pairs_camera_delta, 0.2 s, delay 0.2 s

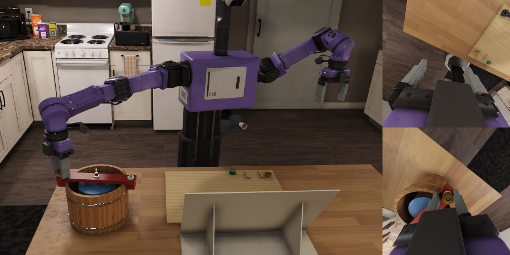R -423 144 1193, -3 92 40, -76 -28 59, 36. L 548 -114 1437, -3 91 41, -94 11 -32, 94. Base. Camera 1695, 3 -91 -41

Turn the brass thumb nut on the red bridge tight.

R: position x=-3 y=-4 z=+2 rotation rx=+2.0 ry=-30.7 rz=-13.6 | L: position x=-1 y=+0 z=+0
